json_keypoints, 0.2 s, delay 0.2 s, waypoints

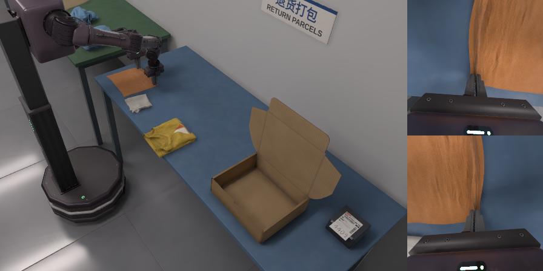R 548 -80 814, 0 7 -100, 100 0 0, 2. L 554 127 814, 0 -7 -100, -100 -1 0, 2. Base. Camera -286 -1589 2042, 45 55 -70, 79 -61 4
{"right": {"points": [547.6, -88.7, 933.6, 536.8, -80.1, 813.8, 559.1, -80.1, 813.9]}, "left": {"points": [553.2, 135.8, 933.5, 542.6, 127.3, 813.7, 564.8, 127.5, 813.8]}, "base": [0.0, 0.0, 0.000]}

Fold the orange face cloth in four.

{"right": {"points": [546.3, -88.4, 943.9, 533.2, -80.0, 824.3, 558.3, -80.0, 824.2]}, "left": {"points": [550.5, 136.5, 943.4, 538.1, 127.9, 823.7, 562.9, 128.2, 823.7]}, "base": [0.0, 0.3, 0.000]}
